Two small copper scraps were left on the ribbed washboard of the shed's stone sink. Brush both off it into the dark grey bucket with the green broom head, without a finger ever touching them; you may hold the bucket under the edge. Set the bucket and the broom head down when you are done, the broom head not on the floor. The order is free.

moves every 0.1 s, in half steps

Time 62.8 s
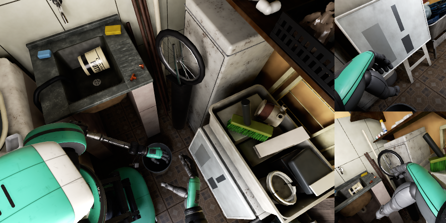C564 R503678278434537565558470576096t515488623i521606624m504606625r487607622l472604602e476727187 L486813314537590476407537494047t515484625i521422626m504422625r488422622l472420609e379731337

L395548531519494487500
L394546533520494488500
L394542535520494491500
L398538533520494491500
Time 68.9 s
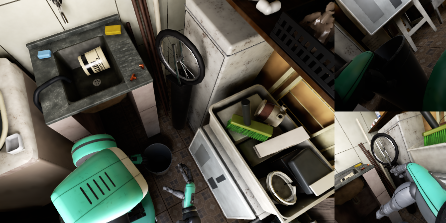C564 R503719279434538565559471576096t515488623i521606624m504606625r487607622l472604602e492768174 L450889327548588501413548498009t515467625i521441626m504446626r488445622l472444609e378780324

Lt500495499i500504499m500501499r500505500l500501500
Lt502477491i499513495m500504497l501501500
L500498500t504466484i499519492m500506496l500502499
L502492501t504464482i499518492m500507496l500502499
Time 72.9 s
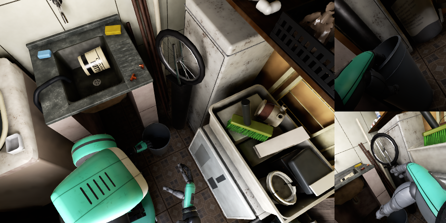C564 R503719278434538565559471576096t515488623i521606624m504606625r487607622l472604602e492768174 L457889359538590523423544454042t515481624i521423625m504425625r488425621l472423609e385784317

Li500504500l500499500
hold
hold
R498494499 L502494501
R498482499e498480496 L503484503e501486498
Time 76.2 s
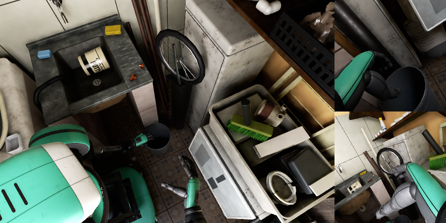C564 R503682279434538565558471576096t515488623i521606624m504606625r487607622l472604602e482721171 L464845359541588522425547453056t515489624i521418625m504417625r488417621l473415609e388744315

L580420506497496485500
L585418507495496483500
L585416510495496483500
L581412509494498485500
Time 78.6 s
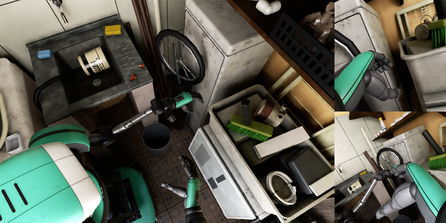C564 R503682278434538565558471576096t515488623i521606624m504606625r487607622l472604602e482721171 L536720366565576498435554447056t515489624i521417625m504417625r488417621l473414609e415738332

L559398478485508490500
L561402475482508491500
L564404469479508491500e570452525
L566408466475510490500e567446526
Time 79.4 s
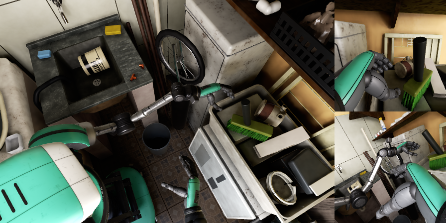C564 R503682278434538565558471576096t515488623i521606624m504606625r487607622l472604602e482721171 L563683350570562463432541440056t515489624i521417625m504417625r488417621l473414609e443716341

L556444460470512499500e543436514
L538462472477510500500e530454504
L524476483486506499500e520472498
L510490490
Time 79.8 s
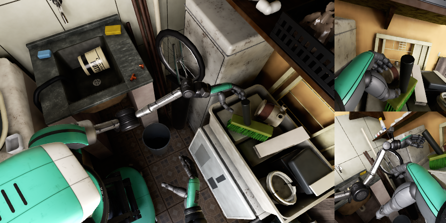C564 R503682278434538565558471576096t515488623i521606624m504606625r487607622l472604602e482721171 L570676344567555450428533439056t515489624i521417625m504417625r488417621l473414609e450706342

hold
L500500500500500500500
hold
hold
L503500497499496502500
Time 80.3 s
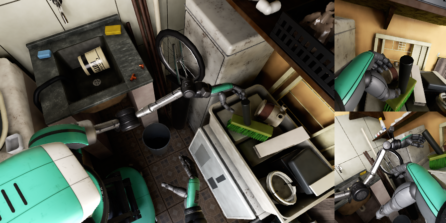C564 R503682279434538565558471576096t515488623i521606624m504606625r487607622l472604602e482721171 L571675344567555450428532439056t515489624i521417625m504417625r488417621l473414609e451706342

L506500492496492502500e500498503
L514502483496488502500e502494504
L522508476495486503500e506490502
L531516471496490502500e511486496
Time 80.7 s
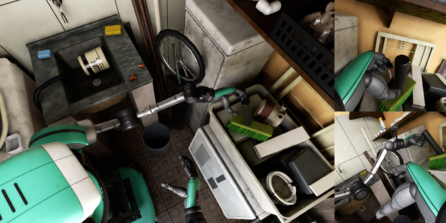C564 R503682279434538565558471576096t515488623i521606624m504606625r487607622l472604602e482721171 L574677340570555454433529432056t515489624i521417625m504417625r488417621l473414609e452705342

L538526472e513482497
L539530475e511480499
L533526478t500496500i500503500m500503500r500503500l500502500e511480499
L525518485t500494500i500505500m500505500r500505500l500505500e508484499
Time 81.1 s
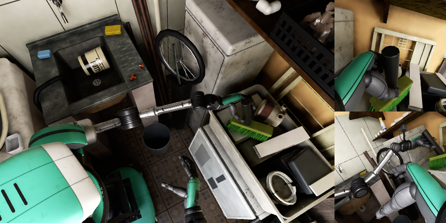C564 R503682278434538565558471576096t515488623i521606624m504606625r487607622l472604602e482721171 L581682335570555454433528431055t515488624i521418625m504418625r488417621l473415609e454701341

L516512490t500494500i500505500m500505500r500505500e507488501
L507506495t500496500i500505500m500505500r500505500l500504500e503494503
Lt500496500i500505500m500505500r500505500l500504500
Lt500496500m500505500r500505500l500504500
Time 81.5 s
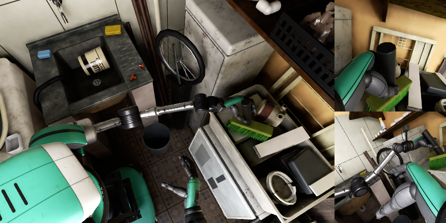C564 R503682279434538565558471576096t515488623i521606624m504606625r487607622l472604602e482721171 L583683334570555454433528431040t515481624i521426625m504426625r488425621l473422609e455699342

Lt500496500i500504500m500505500r500505500l500504500
L500500500t500496500i500504500m500505500r500505500l500504500
Lt500496500i500504500m500505500r500505500l500504500
Lt500496500i500504500m500505500r500505500l500504500
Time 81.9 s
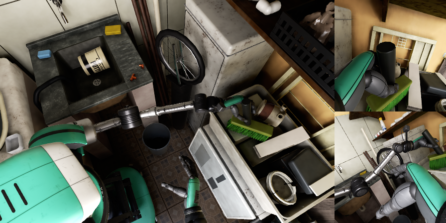C564 R503682278434538565558471576096t515488623i521606624m504606625r487607622l472604602e482721171 L583683334570554454433529431031t515477625i521430625m504432625r488431621l473427609e455699341

Lt499500500i500504500m500505500r500504500l500505500
Lt500501500i500504500m500505500r500504500l500504500
Li500504500m500505500r500504500l500505500
Li500504501m500506500r500504500l500505500
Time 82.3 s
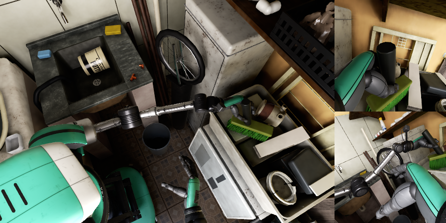C564 R503682278434538565558471576096t515488623i521606624m504606625r487607622l472604602e482721171 L583683334570554454433529431026t515478625i521435625m504437626r488437621l473433609e455699341

Li500504501m500500499r500504500l500505500
Li500505500r500505500l500505500
Li500507499r500505500l499505500
Li500507500r500505500l499505500
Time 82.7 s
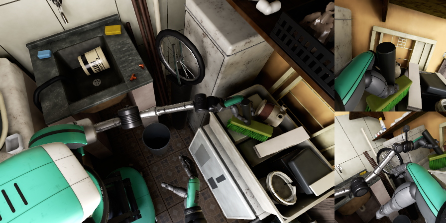C564 R503682278434538565558471576096t515488623i521606624m504606625r487607622l472604602e482721171 L583684334570555454433529431024t515478625i521442625m504437625r488442622l472439609e455699341

Li500505500r499500500l500505500
Li500506500r500499500l500506500
Lt501484497i499507497m501502499r500502499l500502500
L500492500t502468490i499514493m501506497r501504499
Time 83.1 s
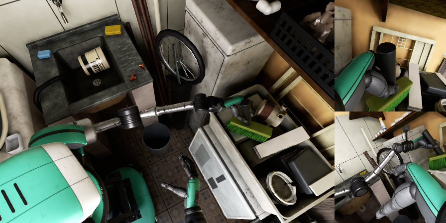C564 R503682278434538565558471576096t515488623i521606624m504606625r487607622l472604602e482721171 L583683334570555454433528431020t516477625i521446626m504438624r487443621l472444609e455699341

L500482500t502467489m500506498
L500464500t503466488i499516493m500506498r501504498
L498448499t503463485i498517492m500508497r500505498
L498436499t503459482i497519490m501509496r500506498
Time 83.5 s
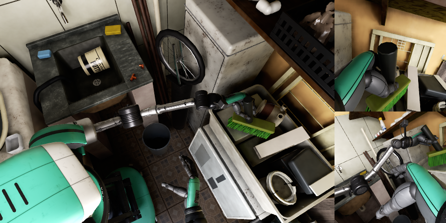C564 R503682279434538565558471576096t515488623i521606624m504606625r487607622l472604602e482721171 L583676334570555454433528431016t517475624i522447625m504439624r487444621l472444609e456697341

L498432499t504455478i496520489m501510496
L499444502i498522489r501505498
L499460502t503456478r501506498
L500478500m500510496
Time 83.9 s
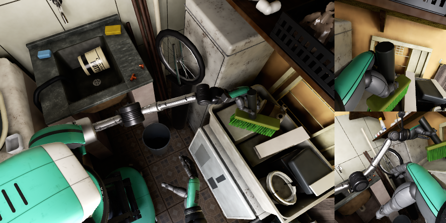C564 R503682279434538565558471576096t515488623i521606624m504606625r487607622l472604602e482721171 L583667334570555454433528431015t517473624i521447625m505439624r487444621l472444609e458691341

L498488499
L498496499
hold
hold
R498496499 L497494500
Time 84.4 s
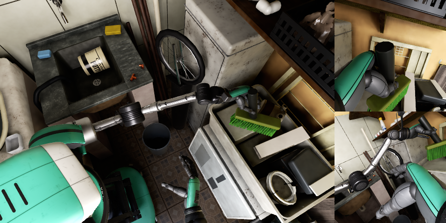C564 R503682279434538565558471576096t515488623i521606624m504606625r487607622l472604602e482721171 L583666334570555454433528431015t517473624i521447625m504439624r487444621l472444609e459690341

R497484497e498486499 L496480499t502457479r502507497e502490488
R497466497e495466496 L496460499e501474473
R496448499501500498500e494448498 L495444496500500497500e502456463
R496442499e496442499 L495438496e501444464
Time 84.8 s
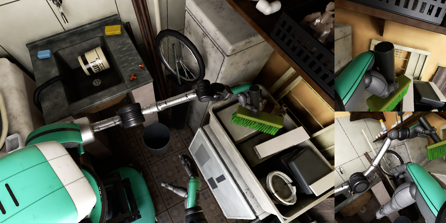C564 R503676278434538565558470576096t515488623i521606624m504606625r487607622l472604602e482715171 L583659334570554454433529431015t517474624i521447625m504439624r488444621l472444609e459685337

R497446500e496444499 L497446497e500442469
R500452500e496446499 L500452500t501457479r501506497e499444473
R502458501e493450499 L502462501e499448476
R502462501e493452499 L503464500e498448477
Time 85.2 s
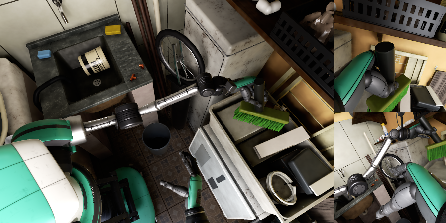C564 R503666278434538565558470576096t515488623i521606624m504606625r487607622l472604602e481704171 L583649334571554454433529431015t517473624i521447625m504439624r488444621l472444609e459673331

R500472500e488456498 L501474498e496454476
R500488500499500502500e488474498 L500488500500498500500e498474480
Re496492499 Le500492487
hold
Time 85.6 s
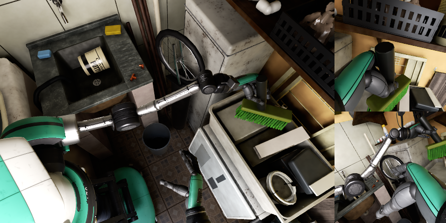C564 R503663278434538565558471576096t515488623i521606624m504606625r487607622l472604602e479698171 L583646334571554455434529431015t517473624i521447625m504439624r488443621l472444609e458667327

L502498501500500500500
Lt500457479i498522489
hold
L492494501
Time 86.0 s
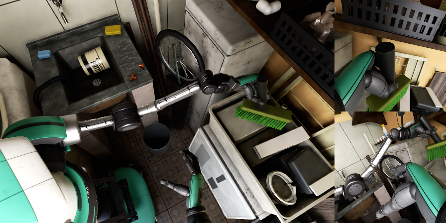C564 R503663279434538565558471576096t515488623i521606624m504606625r487607622l472604602e479698171 L584646334570555455434528431015t516474624i522447625m504439624r488443621l472444609e459668327

L482494509i497520490e491510521
L467496525497502500500e479518542
L446494541494502501500e465526562
L426494553494502501500e451532576
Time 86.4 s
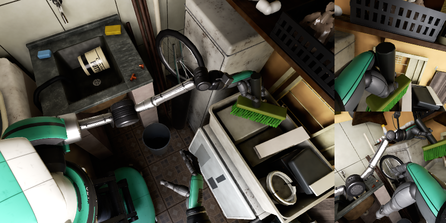C564 R503663278434538565558471576096t515488623i521606624m504606625r487607622l472604602e479698171 L578646338570554453433527431015t516474624i522447625m504439624r488443621l472444609e455671334

L411496559493504502500e441536576
L406498563493504502500e440538565
L404496564494502501500
L404498564494500501500
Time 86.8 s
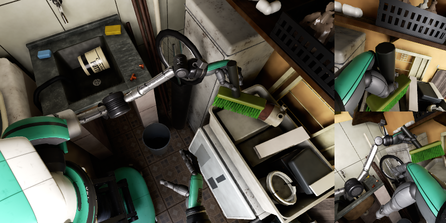C564 R503662279434538565558471576096t515488623i521606624m504606625r487607622l472604602e479698171 L560646350569553451432524431015t516474624i522447625m504439624r488443621l472444609e442679347

L405500567
L405502567496500502500
L405504567496498502500
L405506567
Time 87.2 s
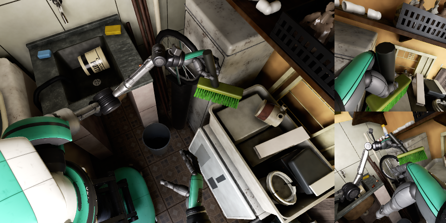C564 R503662279434538565558471576096t515488623i521606624m504606625r487607622l472604602e479698171 L541647363569553450432521429015t516474624i522447625m504439624r488443621l472444609e429685355

L405506567498496499500
L403508569498494499500m500511495
L405510567498494499500
L406512568500494500500
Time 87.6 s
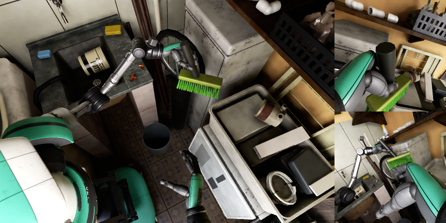C564 R503662279434538565558471576096t515488623i521606624m504606625r487607622l472604602e479698171 L522650376571552452435521427015t516474624i522447625m504439624r488443621l472444609e415690361

L406514568500492500500
L406516568500490500500
L406516568501490498500
L407518567503490500500
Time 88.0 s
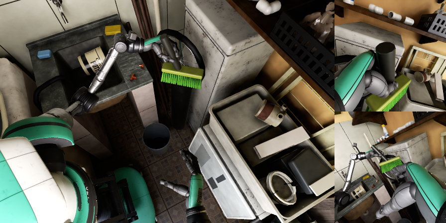C564 R503662279434538565558471576096t515488623i521606624m504606625r487607622l472604602e479698171 L504653390574552457440521423015t516474624i522448625m504439624r488443621l472444609e400694362

L407520567503488500500
L409522568504486498500
L409524568504486498500
L409528568504484498500
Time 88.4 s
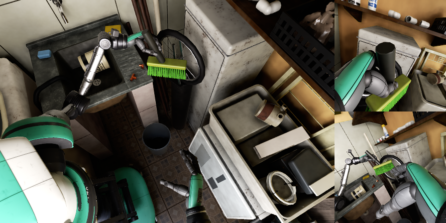C564 R503662279434538565558471576096t515488623i521606624m504606625r487607622l472604602e479698171 L486658404578553465447524418015t516474624i522448625m504439624r488443621l472444609e390698359

L409530568506484499500
L411530569506482499500
L413532569506480499500
L415534567507480501500
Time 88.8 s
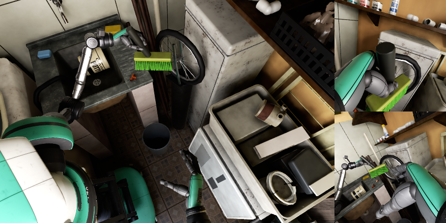C564 R503662279434538565558471576096t515488623i521606624m504606625r487607622l472604602e479698171 L469664418581553477458527414015t516474624i522448625m504439624r488443621l472444609e383702355

L416538566510480500500t500457479m501512495
L417538567510478500500
L420538567510476500500
L424538565510476500500
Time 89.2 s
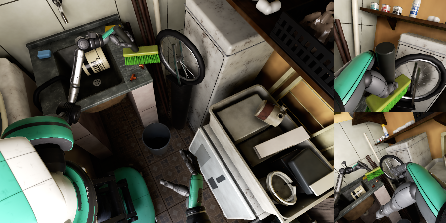C564 R503662279434538565558471576096t515488623i521606624m504606625r487607622l472604602e479698171 L452672432584555493471533410015t516474624i522448625m504439624r488443621l472444609e379705351

L433536561509478502500
L446532551509480502500
L464520535507486501500
L479512519504490501500
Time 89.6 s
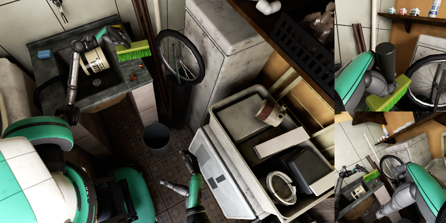C564 R503662279434538565558471576096t515488623i521606624m504606625r487607622l472604602e479698171 L441679443583555507483538409015t516474624i522448625m504439624r488443621l472444609e378706349

hold
hold
hold
hold
hold
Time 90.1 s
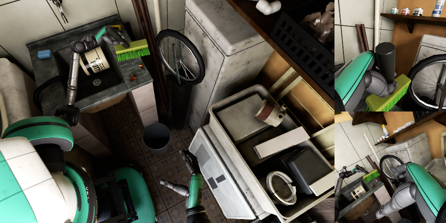C564 R503662279434538565558471576096t515488623i521606624m504606625r487607622l472604602e479698171 L440680444583556509484538409015t516474624i522448625m504439624r488443621l472444609e378707348

L498496499i497519491m501512494
hold
hold
L501496498
hold
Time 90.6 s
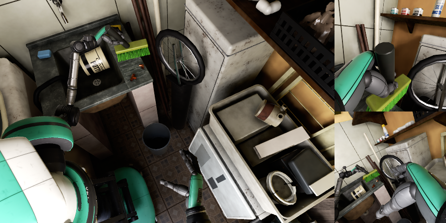C564 R503662279434538565558471576096t515488623i521606624m504606625r487607622l472604602e479698171 L440679444583556509484538409015t516473624i521447625m504439624r488443621l472444609e378707348

hold
L500508497
L499522494500498500500
L500538487499496502500
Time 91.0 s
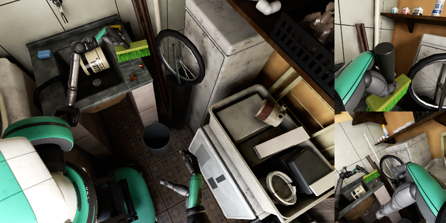C564 R503662279434538565558471576096t515488623i521606624m504606625r487607622l472604602e479698171 L440681444583556509485538409015t516473624i521447625m504439624r488443621l472444609e378708347

L503544477499496502500
L511534455496498502500
L520516434496498499500
L523504421496500499500
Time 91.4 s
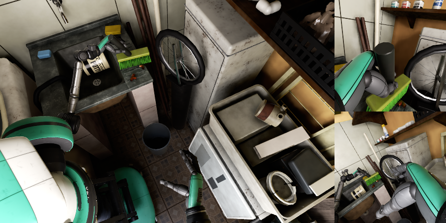C564 R503662279434538565558471576096t515488623i521606624m504606625r487607622l472604602e479698171 L442688436582557510487536407015t515473624i521447625m504439624r488443621l472444609e377713339

L523500418496500499500
L521498420496502499500
L523498421497502497500
L524500419497502497500
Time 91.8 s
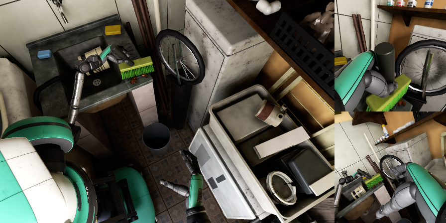C564 R503662279434538565558471576096t515488623i521606624m504606625r487607622l472604602e479698171 L446689421582556509487533407015t515473624i521447625m504439624r488443621l472444609e377718328

L524500419494500498500
L523500421t500457479r501508496e479508452
L522498425496502499500e455498464
L517498441e446490477
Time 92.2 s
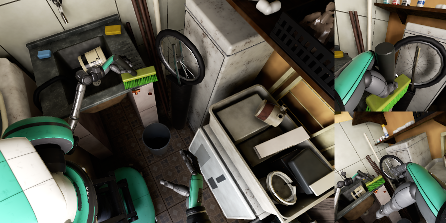C564 R503662278434538565558471576096t515488623i521606624m504606625r487607622l472604602e479698171 L452689404582556507488530406015t515473624i521447625m504439623r488442621l472444609e374720318

L509498461e455488489
L505500481498500499500e473492496
hold
hold
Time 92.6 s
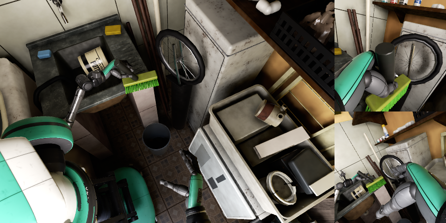C564 R503662279434538565558471576096t515488623i521606624m504606625r487607622l472604602e479698171 L453689398583556506488529405015t515473624i521447625m504439623r487442620l472444609e368718316

hold
hold
hold
hold
